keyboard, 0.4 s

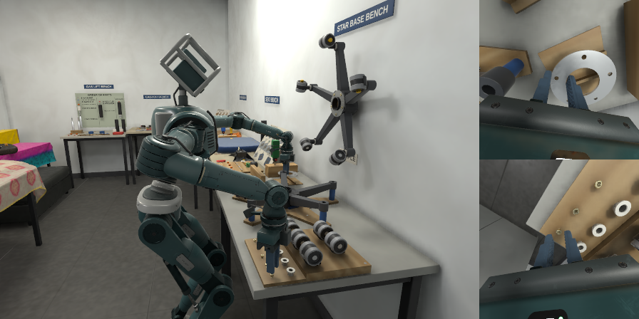R 89 461 685, 1 100 0, 48 -1 88, 20. L 260 446 1532, 0 100 0, 42 0 91, 28. Base. Camera 500, 0 23 97, 100 0 0

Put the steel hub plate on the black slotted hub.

L> a21 r73 s19 e4 x27
